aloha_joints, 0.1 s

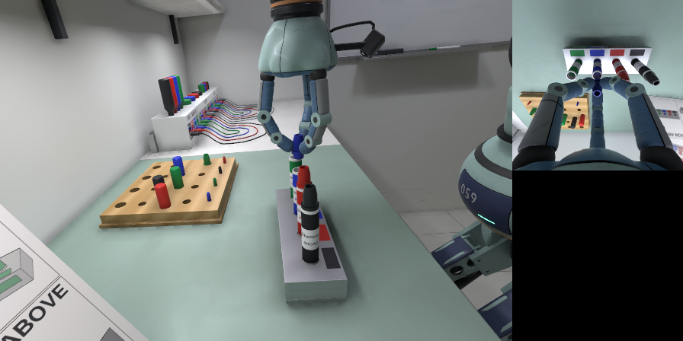R joints -20 15 100 -4 56 -38, 436 157 155, 0 0 -100, 50 87 0, 11, tips 0 -13 146, 11 6 146, -13 7 146. Torso joints 202. Base. Camera 475 514 277, 6 -91 -41, -100 -3 -9
[-0.346, 0.261, 1.740, -0.077, 0.969, -0.661, 0.08, 0.000, -0.013, 0.146, 0.011, 0.006, 0.146, -0.013, 0.007, 0.146, 0.202, 0.000, 0.000, 0.000]

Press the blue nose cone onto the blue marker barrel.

[-0.343, 0.272, 1.770, -0.079, 0.919, -0.660, 0.00, 0.000, -0.008, 0.144, 0.004, 0.002, 0.143, -0.005, 0.002, 0.142, 0.202, 0.000, 0.000, 0.000]
